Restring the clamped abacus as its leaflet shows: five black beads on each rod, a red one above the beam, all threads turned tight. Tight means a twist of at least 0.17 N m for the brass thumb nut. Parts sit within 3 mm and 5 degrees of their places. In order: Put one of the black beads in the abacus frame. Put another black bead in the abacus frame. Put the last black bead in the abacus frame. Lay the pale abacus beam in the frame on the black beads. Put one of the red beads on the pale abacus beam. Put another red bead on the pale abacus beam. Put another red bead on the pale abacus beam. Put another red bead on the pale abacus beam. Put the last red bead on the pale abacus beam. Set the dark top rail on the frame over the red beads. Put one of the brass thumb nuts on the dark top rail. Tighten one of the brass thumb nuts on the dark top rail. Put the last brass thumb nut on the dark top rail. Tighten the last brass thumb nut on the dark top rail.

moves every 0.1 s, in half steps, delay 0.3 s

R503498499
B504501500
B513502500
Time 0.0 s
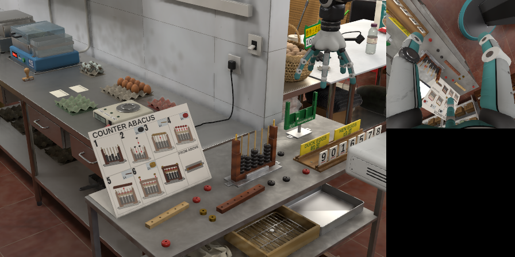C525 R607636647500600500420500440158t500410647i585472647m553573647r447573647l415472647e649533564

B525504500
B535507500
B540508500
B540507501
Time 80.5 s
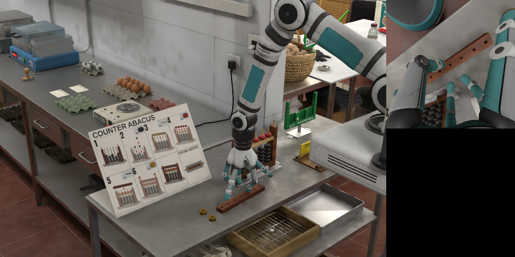C525 R542735642500600500432500574045t500469646i613463629m518525647r482525646l388463630e574578618

hold
R503518499
R501536498t500501500m499499500r500499500
R501544498t500504500m497496500r503496500
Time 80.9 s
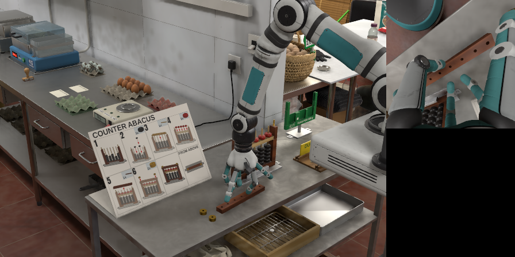C525 R542736642500600500432500574045t500469646i613463629m518525647r482525646l388463630e573579618

R503538499t500508500m495493500r505493500
R503522499500500500500t500509500m497496500r503496500
R503506499t500504500m497496500r503496500
Rt500499500m499500500r500499500
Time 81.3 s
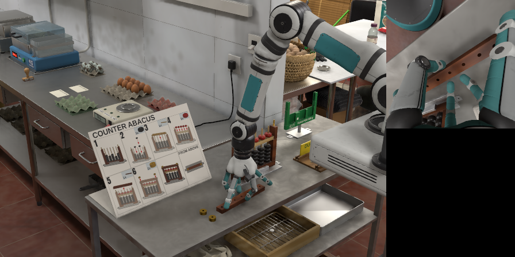C525 R542744641500600500432500574040t500472646i613463629m517523647r484523646l388463630e571585620

Rt500508495i499501501m495493496r505493496l501501501
Rt500519489i496501504m490486491r510486491l504502503
Rt500524485i494502505m487482487r513482487l507502506
Ri494502505m489483489r511483489l506502505
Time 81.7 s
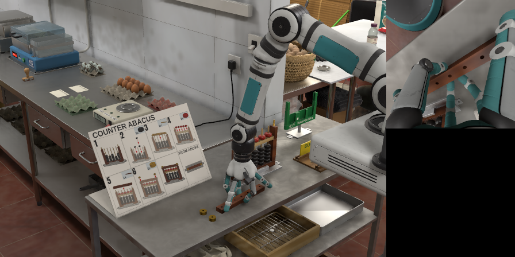C525 R542746642500600500432500574031t500476646i613463629m514519647r486519647l388463630e570587620

Ri494502505m494483491r506483491l506502505
R503494499t500523486i494502505m497484492r503484492l506502505
R503476499i494502505m498483492r503483492l506502504
R502454501i494502504r502483492l506502504
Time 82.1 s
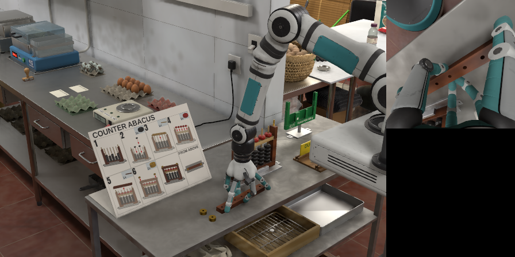C525 R542746641500600500432500574022t500479645i606465635m507516643r493516643l394466635e570588620

R502428501i497501502m499483492
R503408502r501482491l505502503
R506398509t500524485i497501502m500482491r500482491
R509396518
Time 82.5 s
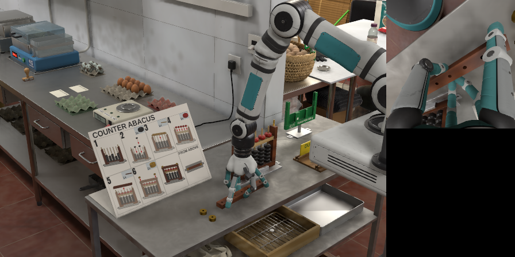C525 R542740642500600500432500574022t500478645i599468640m507516644r493516644l401468640e572584619

R513400530m501482492r499481492l503501502
R517404540
R521412552500502500500
R525420564500504500500m502482492r498481491
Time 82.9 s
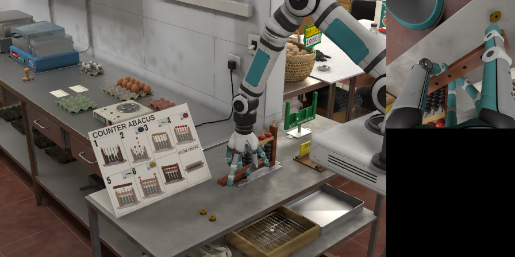C525 R542718644500600500432500573022t500478645i597469642m508516643r493516644l405469643e580568614

R528430574498506499500m503482492l500500499
R531440580
R533448587501504498500m504482493r497481492
R534454590503504499500r496481493l503501501
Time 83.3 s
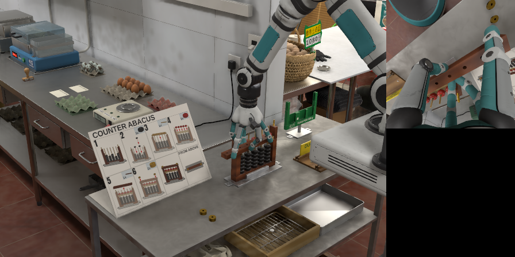C525 R547700657499600500434500575022t500478645i596469642m508516644r492516644l407470644e591557613

R535460588500504500500
R533468584500504500500m505482493r495481492
R527484568501504498500
R520500547m506481493r494481492
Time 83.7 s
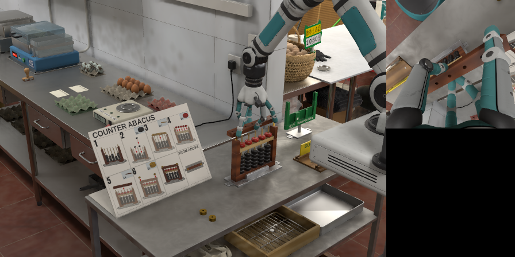C525 R553689676500600500436500577022t500478645i596469642m508516644r492516644l409471644e598556617

R510504521
R504500505t500525484m507482494r493481493
hold
hold
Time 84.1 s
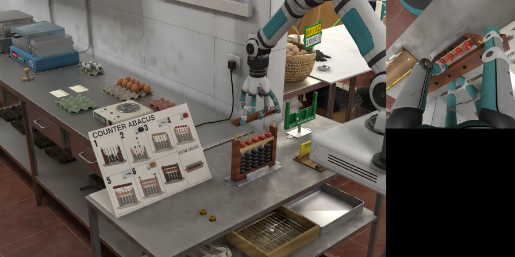C525 R558687689500600499438501578022t500478645i596469642m509515644r492515644l411471645e601559623

hold
Rm507481493r493481493
hold
R502500497
Rr492481493
